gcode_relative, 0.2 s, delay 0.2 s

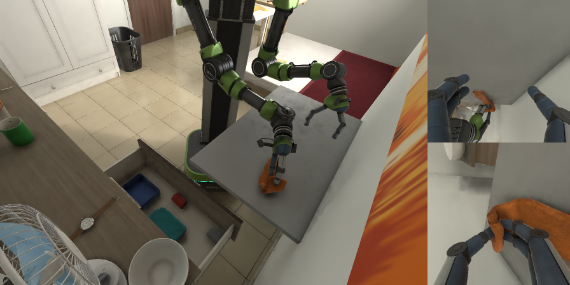R 688 138 902, 74 -15 -66, -64 13 -75, 7, tips 0 -12 146, 12 12 147, -12 12 147. L 442 378 921, 47 -36 -81, 63 78 1, 100, tips 0 59 145, 12 -58 146, -12 -58 147. Base. Camera 1072 -115 1487, -68 6 -73, 1 100 7

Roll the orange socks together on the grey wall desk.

T1 G91 G1 X-1.5 Y-0.1 Z0.9 A-1.4 B-5.8 C0.5 S4.8
T2 G91 G1 X0.0 Y0.0 Z0.0 A0.0 B0.0 C0.0 S100.2
